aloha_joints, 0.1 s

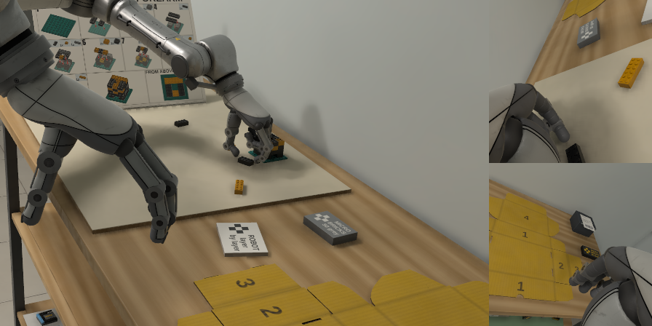R joints 62 110 -49 117 -86 61 -148, 492 -400 280, 0 0 -100, 100 0 0, 104, tips 9 -10 133, 25 112 135, 7 113 135, -11 113 131. L joints 47 79 -63 106 76 -35 10, 646 393 21, 2 -1 -100, -85 53 -2, 24, tips 15 -23 122, 17 -79 124, 7 -47 80, -11 -44 72. Torso joints 669. Base. Camera 619 -997 598, 2 92 -39, 100 2 8
[0.829, 1.378, -1.101, 1.848, 1.323, -0.616, 0.169, 0.23, 0.015, -0.023, 0.122, 0.017, -0.079, 0.124, 0.007, -0.047, 0.080, -0.011, -0.044, 0.072, 1.074, 1.920, -0.849, 2.049, -1.503, 1.058, -2.582, 1.00, 0.009, -0.010, 0.133, 0.025, 0.112, 0.135, 0.007, 0.113, 0.135, -0.011, 0.113, 0.131, 0.669, 0.000, 0.000, 0.000]

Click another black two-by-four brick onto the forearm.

[0.827, 1.375, -1.103, 1.843, 1.324, -0.615, 0.168, 0.16, 0.016, -0.028, 0.122, 0.018, -0.074, 0.124, 0.006, -0.047, 0.080, -0.011, -0.044, 0.072, 1.074, 1.918, -0.849, 2.048, -1.504, 1.059, -2.581, 1.00, 0.009, -0.010, 0.133, 0.025, 0.112, 0.135, 0.007, 0.113, 0.135, -0.011, 0.113, 0.131, 0.669, 0.000, 0.000, 0.000]
